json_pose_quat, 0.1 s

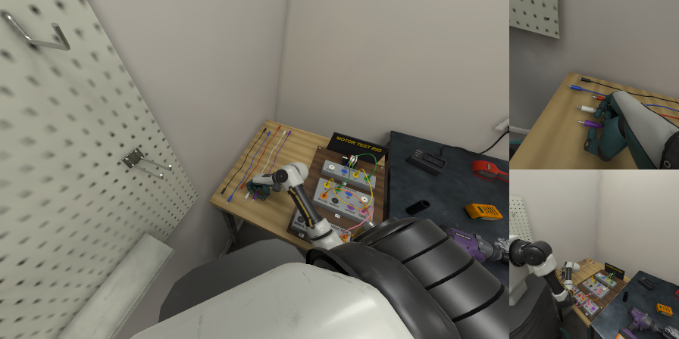R 379 -161 3, -17 36 -92, 85 53 5, 10, tips 17 29 107, 18 65 108, 7 44 74, -10 40 66, -22 39 60. Base. Head -22 53. Camera 61 -31 666, 55 -22 -81, -37 -93 0
{"arm": {"position": [0.379, -0.161, 0.003], "rotation": [0.167, -0.472, -0.857, -0.120], "gripper": 0.010, "thumb": [0.017, 0.029, 0.107], "index": [0.018, 0.065, 0.108], "middle": [0.007, 0.044, 0.074], "ring": [-0.010, 0.040, 0.066], "little": [-0.022, 0.039, 0.060]}, "base": [0.000, 0.000, 0.000], "head": [-0.382, 0.931]}

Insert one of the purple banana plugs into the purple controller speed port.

{"arm": {"position": [0.380, -0.161, -0.003], "rotation": [0.166, -0.472, -0.857, -0.121], "thumb": [0.018, 0.028, 0.106], "index": [0.017, 0.065, 0.108], "ring": [-0.010, 0.040, 0.067]}}
